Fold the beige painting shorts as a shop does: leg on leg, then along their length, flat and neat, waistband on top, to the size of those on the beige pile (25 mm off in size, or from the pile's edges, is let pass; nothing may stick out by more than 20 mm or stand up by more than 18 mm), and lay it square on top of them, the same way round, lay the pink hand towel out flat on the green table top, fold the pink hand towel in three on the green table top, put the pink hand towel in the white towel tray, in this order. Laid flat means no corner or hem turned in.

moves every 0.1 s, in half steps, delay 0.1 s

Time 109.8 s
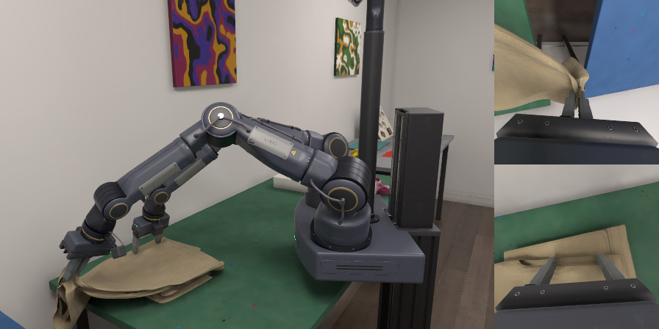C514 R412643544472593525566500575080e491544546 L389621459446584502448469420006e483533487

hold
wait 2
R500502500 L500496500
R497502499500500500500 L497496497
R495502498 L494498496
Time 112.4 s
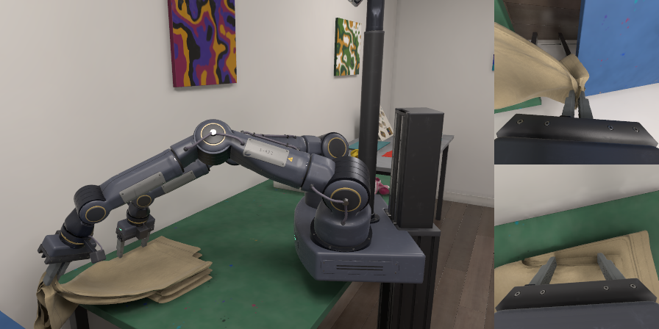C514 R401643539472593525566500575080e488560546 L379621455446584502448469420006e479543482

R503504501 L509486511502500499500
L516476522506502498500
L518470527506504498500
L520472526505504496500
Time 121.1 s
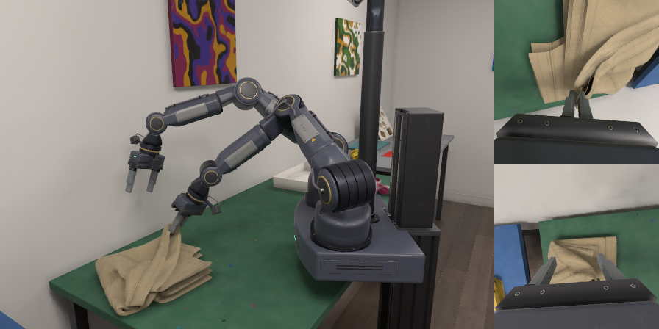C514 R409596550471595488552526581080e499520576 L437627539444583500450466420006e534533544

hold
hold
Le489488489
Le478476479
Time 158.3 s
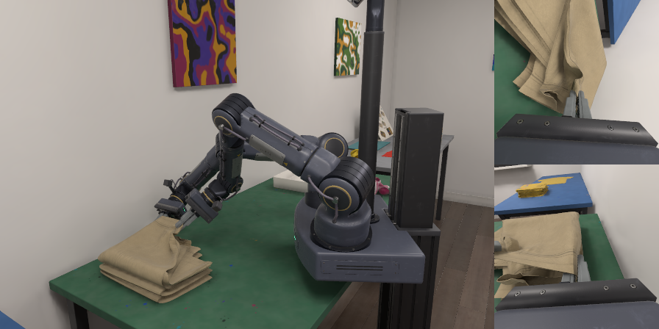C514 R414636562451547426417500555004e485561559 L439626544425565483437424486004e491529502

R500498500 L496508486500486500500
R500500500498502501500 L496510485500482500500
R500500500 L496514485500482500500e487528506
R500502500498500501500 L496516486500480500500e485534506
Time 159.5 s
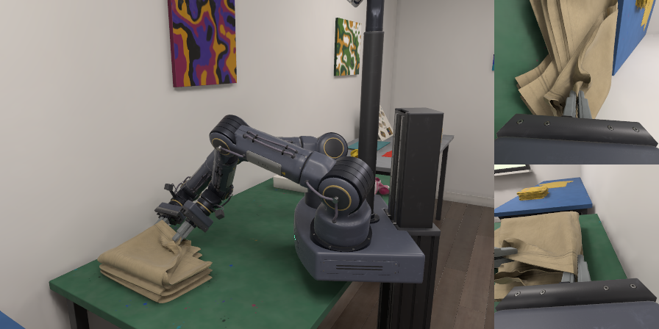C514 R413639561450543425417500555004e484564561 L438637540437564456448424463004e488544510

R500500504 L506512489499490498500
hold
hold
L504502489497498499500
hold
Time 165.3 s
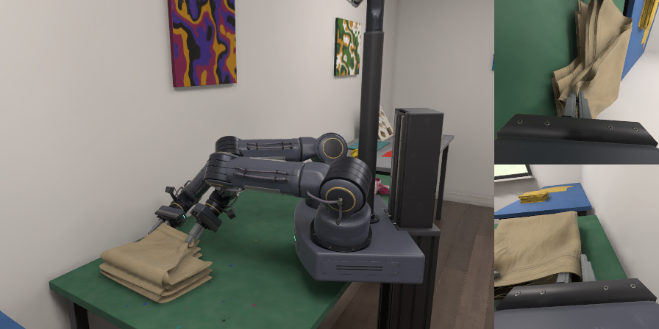C514 R413641563449539423417500555016e484567564 L447642548444566449451425456004e482568508

L514500498500494500500
L513500499500494500500
L511500500e503500507
L506500499502498499500e502498504
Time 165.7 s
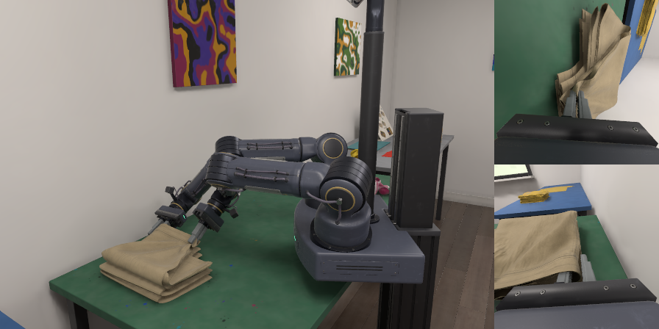C514 R413641563449539423417500555016e484567564 L449642548447565446454424454004e483569509

Le501500502
hold
hold
R509496511 L502500499500500500500
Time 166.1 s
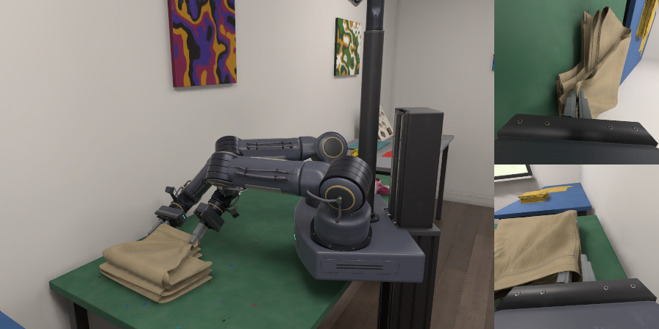C514 R412641563449539423417500555016e484567565 L450642548448566446454424453004e483568510

R518494523 L502500499498498501500
R521494528
R521494528500500500503
R524494531 L501500497500500500500
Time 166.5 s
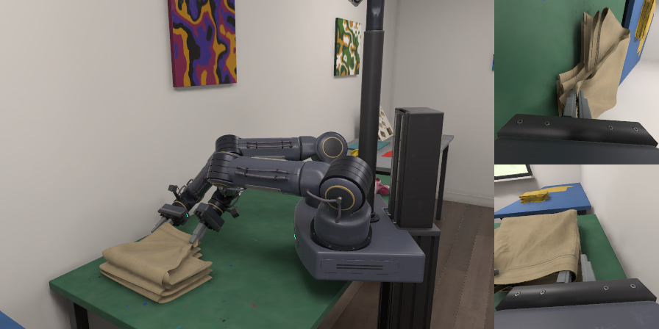C514 R415641567449539423417500555016e484566566 L450642548448565444455424453003e484568511

R526494535502500499504
R527492536
R525490533502500499517 L501500497500500500505
R524480527506500498500 L501498497
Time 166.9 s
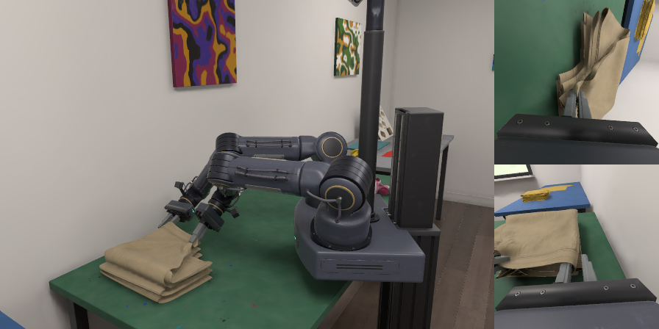C514 R420640574449540424417500556020e484565570 L450642548448564444455424453003e484568511

R522468517508498494514 L500494496500500500509
R522464510510498493500 L498492494
R523464512512500493514 L498492494502500499507
R521466513510500493500e506472478 L498490494
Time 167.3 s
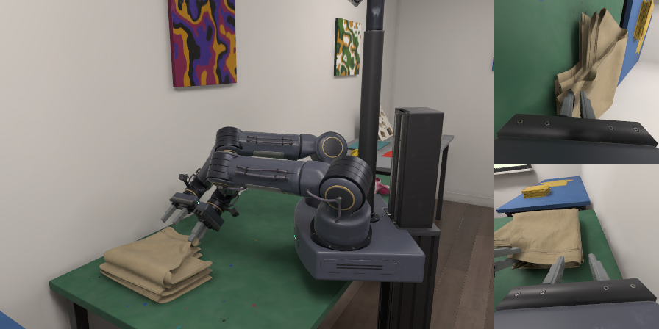C514 R424635579451545425417500555047e484559569 L450641548448564444456423454012e484568511

R520464511510500493510e507472480 L501492497
R515464504510500493500e506474482 L506492504500502500500
R508462499508500494510e507474480 L510492513500504500500
R507464495507500495500 L514494518500504500500
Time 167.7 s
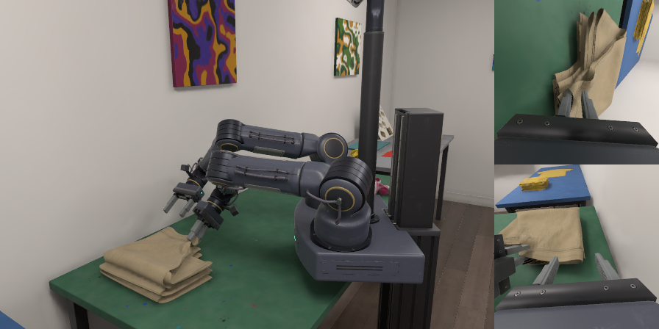C514 R428627582453554430417500556070e486552564 L450640548448565445455424453018e483567510

R506464493507500495510 L514496518500506500505
R505464491507498495500 L518494516500510500500
R505464491507500495510 L521492513500514500507
R504464489507500495500 L523490514500516500500
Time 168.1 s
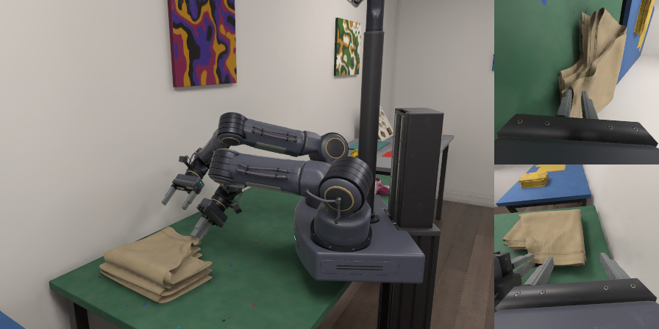C514 R429619581456559433417500555090e488546559 L453639552445565447453424456018e485566512

R502466488506500498500 L524488511500516500513
R502472488506500498500 L526482495504520498500
R503478486 L527476477505524496512
R502482484504500498500 L527470467504524494500
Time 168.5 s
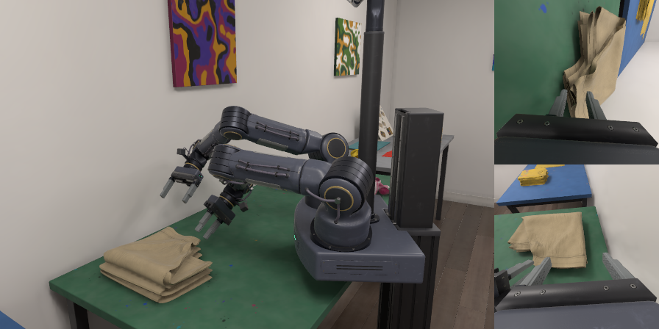C514 R430613579457563436417500555100e490541555 L458636554439565455447424462037e484562511

R502484484506500498500 L527470467503524492512
R502484484 L530472468503524492500
R502484484503500497500 L529472466503522492510
R502486484 L517464458507508486500
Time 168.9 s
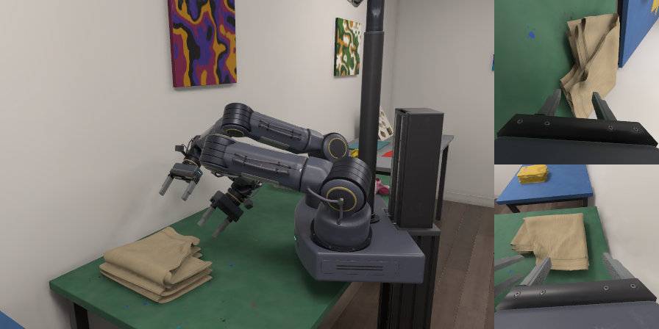C514 R430609576458566437417500555100e492538551 L464630547435570469437428471060e480553499

R502488484 L504456448512494477510
R502490484 L498454444512488473500
R503490486 L498454444512488473510e495474402
R503490486e503502486 L501454447511488476500e501480406
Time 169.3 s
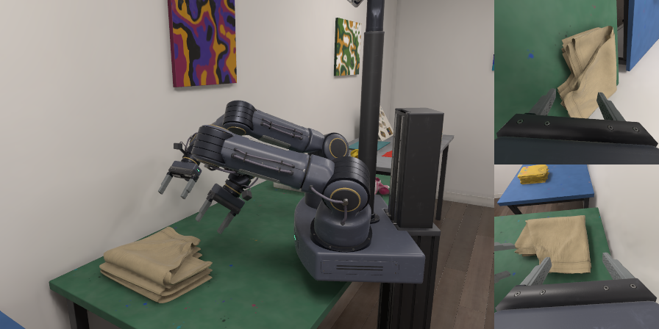C514 R430607572459567438417500555100e493536549 L465622537446581475427441466080e478544481

R503488486 L501452445513488475510e507478405
R504490483 L499454446513488475500e512482410
R504490483 L499456446513488475500e516486415
R503494486 L494466455512482477500e514494431
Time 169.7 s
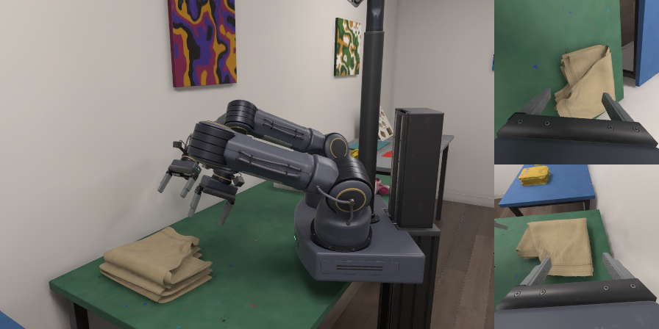C514 R430605569459567438417500555100e495535546 L465612525465591480421460454100e480540461

R502494488 L489476464514474481500e512502442
R499496487 L487482469514470483500
R499496487 L488482468517470484500
R501496487 L488482468517470484500
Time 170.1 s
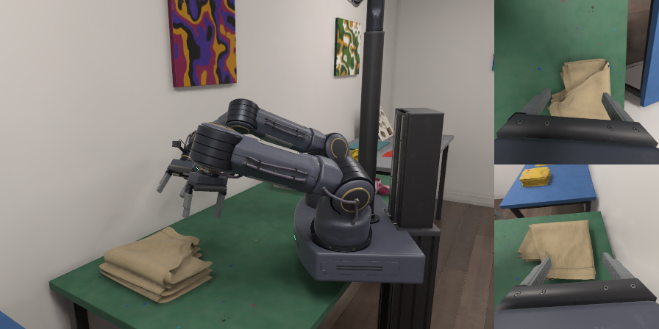C514 R430604566459567438417500556100e496535544 L463606517482597486425477438100e483539448

R501496487 L487482469515470485500
R502496488 L487482469514470483500
R502496488 L489482470515472485500
R501496493 L495490483509484492500
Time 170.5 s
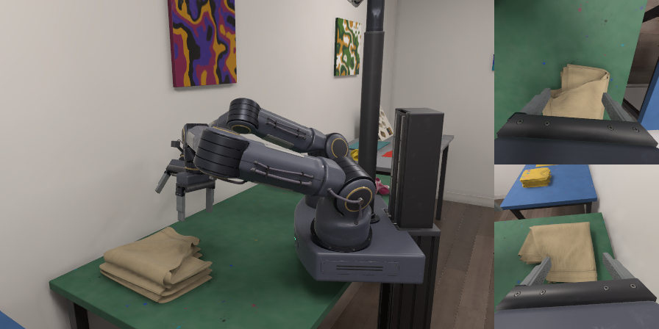C514 R430603564459567438417500555100e497534542 L460602509496600496440495420100e487540437

hold
hold
hold
L502498499
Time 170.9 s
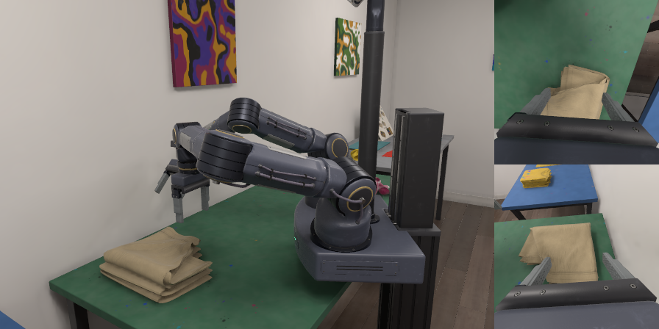C514 R429603563459567438417500555100e497534541 L459601507500600501446501416100e488541434

hold
R498500496500500500497
R493504490
R485510480
R477514471502500499500
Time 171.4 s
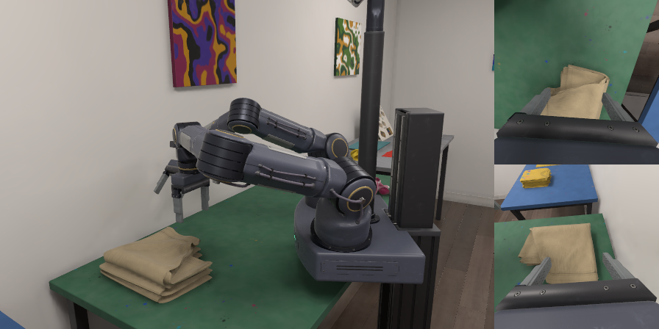C514 R428604562459567438417500555100e497534541 L459601507500600500446500416100e488541434

R468520461502500499488
R463524455503500501500
R462526453502500499492
R462526453502500499500
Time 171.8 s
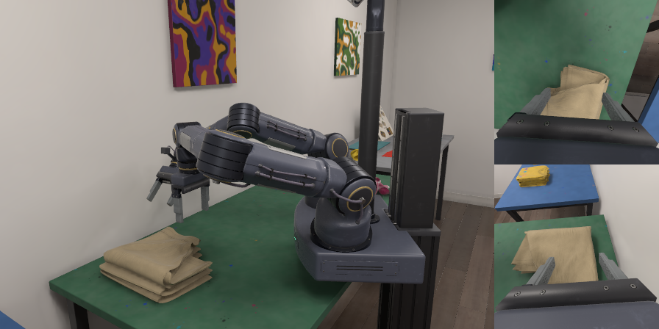C514 R422608554460568439417500555085e497538538 L459601507500600500446500416100e488541434

R462528451502500499493e494536485
R463528455502500499500e493538488
R462530453502500499492e493540490
R462530453503500501500e491538495
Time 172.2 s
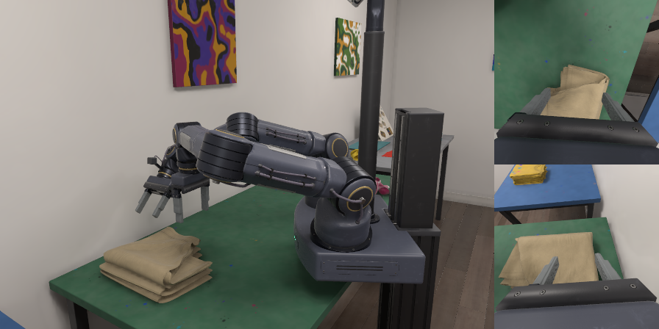C514 R413614543461569440416500555070e495545535 L459601507500600500446500416100e488540434

R464530452503500501494
R466528456
R465530454500500500495
R468532455
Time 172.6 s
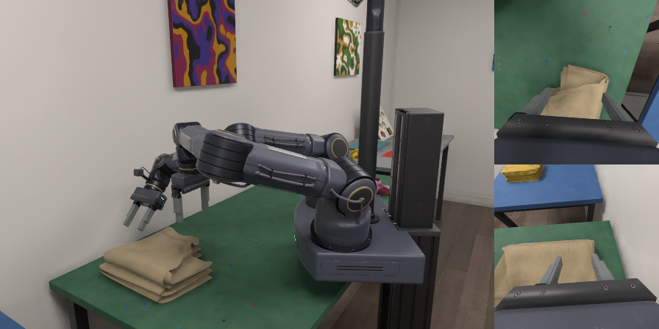C514 R405621532461571441416500555056e494553534 L459601507500600500446500416100e488541434

R468532457500500500496
R473526462
R478522470
R486516478
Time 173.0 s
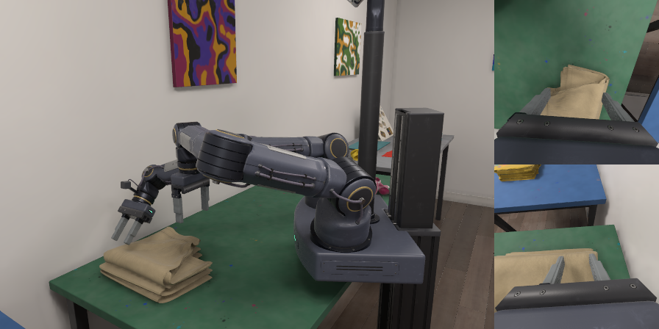C514 R397628523462571441416500555047e491561537 L459601507500600500446500416100e488541434

R493508488
R498502496
R502500499500502500497
R503498501
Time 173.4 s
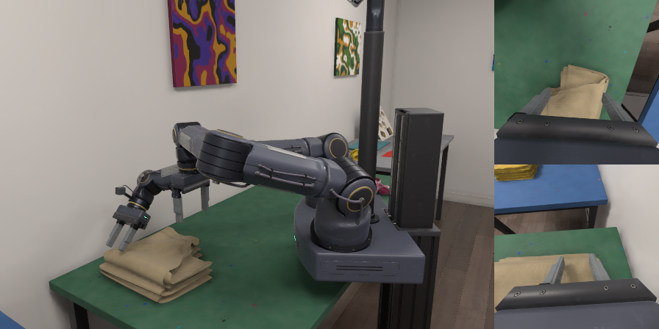C514 R395631519461571441416500555047e491564538 L459601507500600500446500416100e488541434

hold
hold
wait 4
R503498503
hold
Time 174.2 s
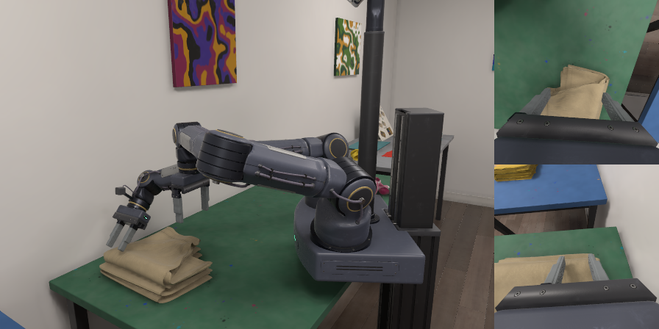C514 R395631519461571441417500555044e491564538 L459601507500600500446500416100e488541434

hold
hold
R501500502
R501506502
R503510503
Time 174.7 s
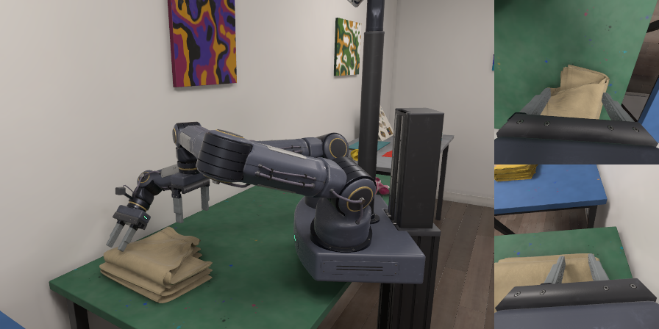C514 R395631519461571441417500555044e491564538 L459601507500600500446500416100e488541434

R503510501
R503508501
R503510501
R503510501
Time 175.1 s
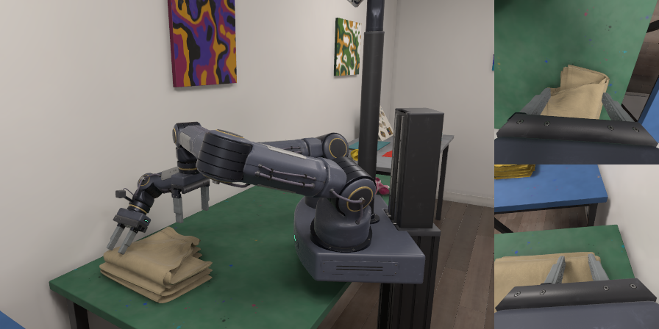C514 R395634519461571441417500555044e490566538 L459601507500600500446500416100e488541434

R503510501
R503510503
R503510503
R503508501
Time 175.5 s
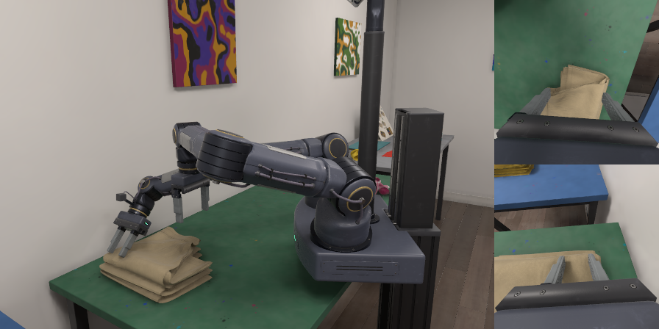C514 R395637520461571441417500555044e490567539 L459601507500600500446500416100e488541434

R503508501
R503510501
R503510501
R503510501
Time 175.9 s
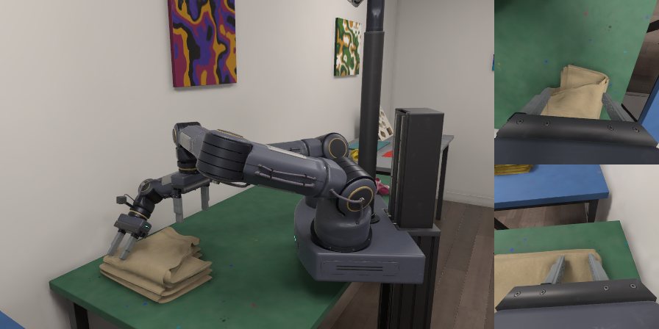C514 R395639519461571441417500555044e490569539 L459601507500600500446500416100e488541434

R503512501
R503512501
R503510501
R503498501500500500500
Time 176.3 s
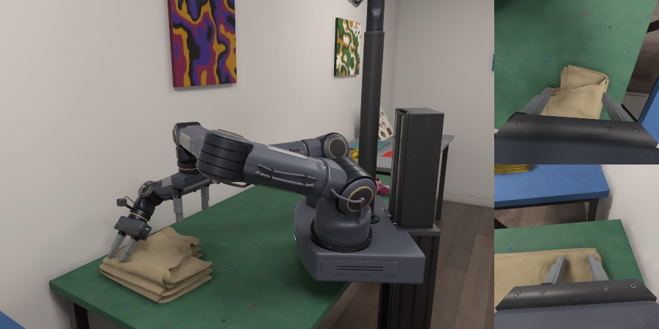C514 R395641519461570441417500555044e490570540 L459601507500600500446500416100e488541434

hold
hold
hold
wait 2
R503502503
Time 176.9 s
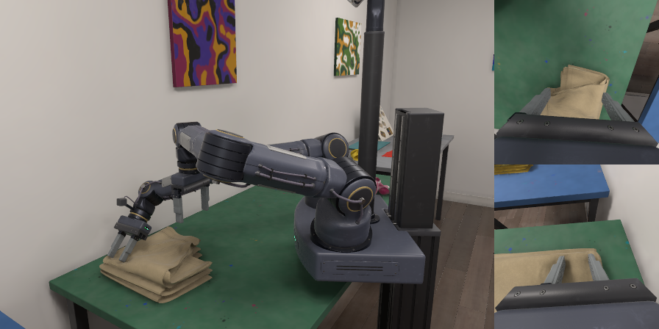C514 R395640519461570441417500555044e490570540 L459601507500600500446500416100e488541434

hold
R500504500
R498502496
R498502494
R497502493
R496502491
